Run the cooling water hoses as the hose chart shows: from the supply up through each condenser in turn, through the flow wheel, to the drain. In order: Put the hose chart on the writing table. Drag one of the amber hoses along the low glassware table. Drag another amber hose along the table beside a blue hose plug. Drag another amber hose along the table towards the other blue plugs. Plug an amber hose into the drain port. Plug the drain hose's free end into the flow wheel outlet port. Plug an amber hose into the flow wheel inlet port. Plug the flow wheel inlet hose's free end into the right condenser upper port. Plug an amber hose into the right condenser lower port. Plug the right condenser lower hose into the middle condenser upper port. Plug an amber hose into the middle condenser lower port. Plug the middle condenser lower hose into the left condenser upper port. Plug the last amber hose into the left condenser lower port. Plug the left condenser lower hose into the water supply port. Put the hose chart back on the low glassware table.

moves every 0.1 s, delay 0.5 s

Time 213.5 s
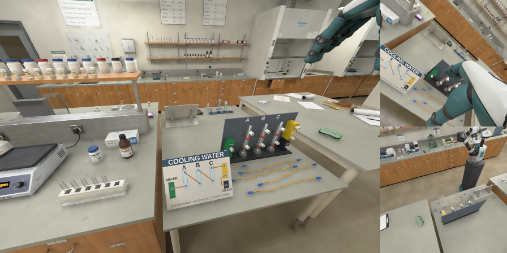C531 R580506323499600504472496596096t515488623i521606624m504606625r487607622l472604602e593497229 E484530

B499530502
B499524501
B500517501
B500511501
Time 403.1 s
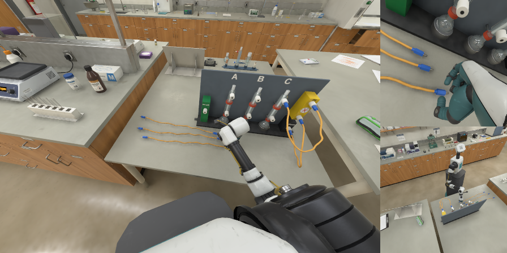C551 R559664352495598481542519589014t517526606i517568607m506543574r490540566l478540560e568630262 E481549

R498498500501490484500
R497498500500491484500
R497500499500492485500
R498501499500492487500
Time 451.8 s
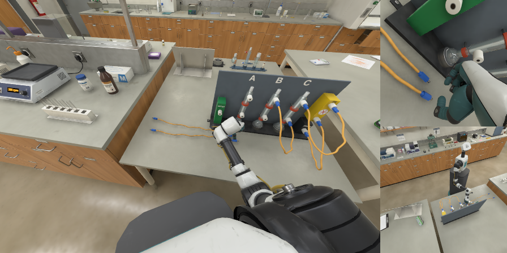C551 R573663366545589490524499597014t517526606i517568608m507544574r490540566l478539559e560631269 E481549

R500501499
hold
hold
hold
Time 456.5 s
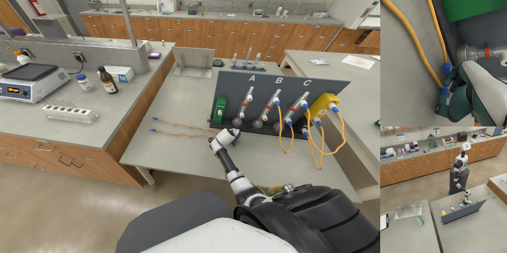C551 R576679365555583491518499598006t517531606i518562608m507544574r490540566l478539559e557632267 E481549

R499500499m500500497r500500497l501501497
R499496499t502519490i504481489m500500497r500500497
R499491499m500500497l500500498
R499483499m500500497r500500497l500500498
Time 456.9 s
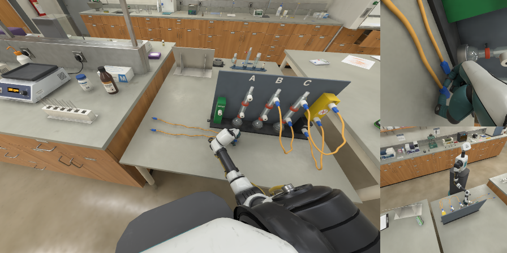C551 R576679365555583491518500598004t517532605i518559607m507544573r490540565l478539559e557632267 E481549

R499477500t501514492i503486492m500500497l500500498
R500477499t500510495i502490495m500500497r500501497l500501498
R500480499t500508496i502492496m500500497r500501497l500501498
R500486499m500500497l500501498
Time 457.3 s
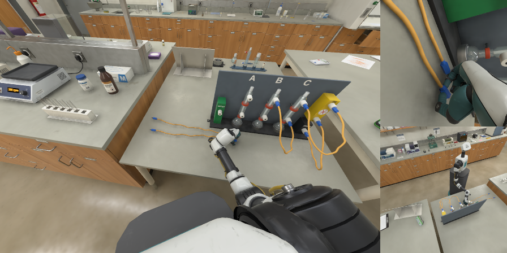C551 R576678364555583490518500598003t518533606i518558607m507544569r490540561l479540556e557632266 E481549

R499493500r500501498l500501498
hold
Rm500501499
Rr499501499
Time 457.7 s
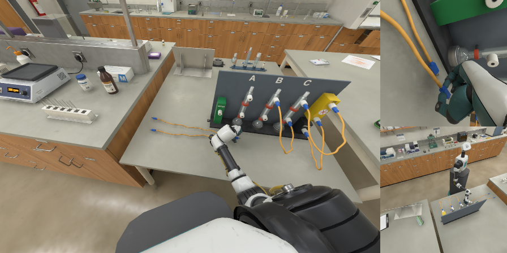C551 R576669364555583490518500598003t518533606i519559607m507544566r490541558l478541553e559632267 E481549

R500496499
R502489499499499499500
R504484499496496498500
R507483500493493496500
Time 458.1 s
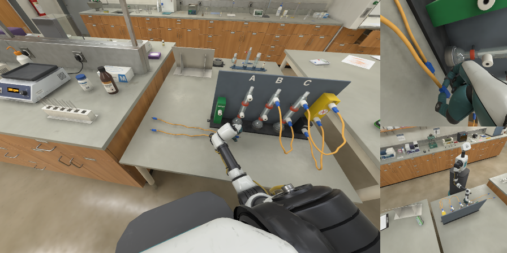C551 R576668364555583490518500598003t518533606i519559607m507545563r490542556l478542551e559632267 E481549

R511485500491491495500
R513489499490489494500
R514491499489487493500
R514493499488487493500
R514494500488487493500
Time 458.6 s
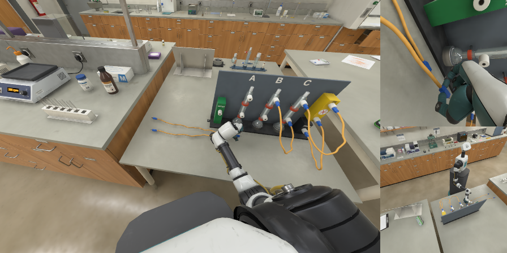C551 R577664364557581489514504599003t518533606i519559607m507545563r490542556l478542551e561631268 E481549

R514494500488487493500
R514495500489487494500
R514494500489486494500
R513494500489486494500
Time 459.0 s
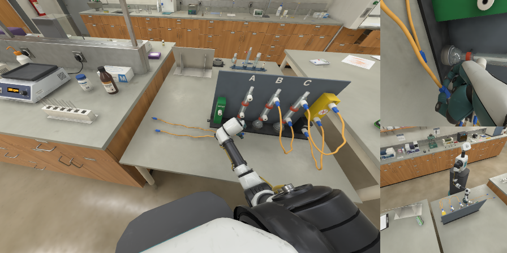C551 R583660364566574488498518598003t518533606i519559607m507545563r490542556l478542551e567628270 E481549

R513493500489486494500
R514493501489486494500
R514493501488486493500
R513493500489486493500
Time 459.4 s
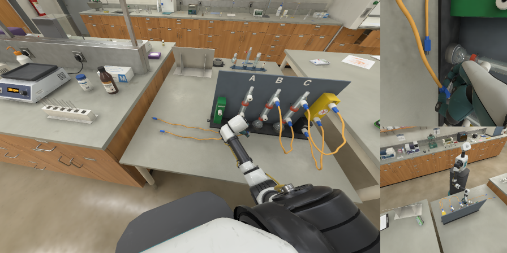C551 R590658365575565489482535592003t518533606i519559607m507545563r490542556l478542551e572626271 E481549

R513493500489486494500
R514493500489486494500
R514492500488486494500
R514492499488486494500
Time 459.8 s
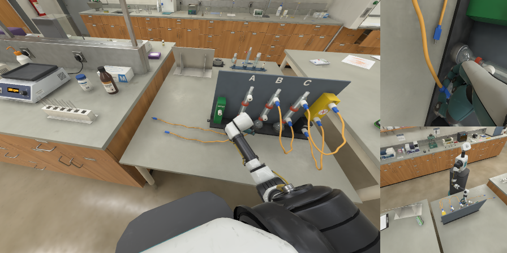C551 R596655365582556496469552580003t518533606i519559607m507545563r490542556l478542551e577623273 E481549

R514492499489486494500
R515492499489487494500
R515491500488487494500
R515491501488486494500
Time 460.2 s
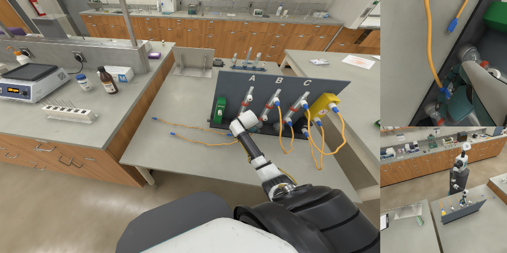C551 R602653366588548505460567562003t518533606i519559607m507545563r490542556l478542551e581620274 E481549

R515491503489486495500
R514492505489487495500
R513492508490489495500
R511493510492491496500
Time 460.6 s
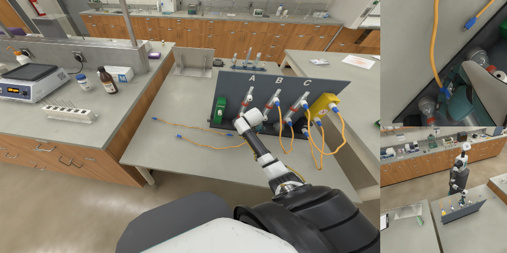C551 R609650366590542515456580541003t518533606i519559607m507545563r490542556l478542551e586616275 E481549

R507495512495494498500
R504496511497496499500
R501497507
hold
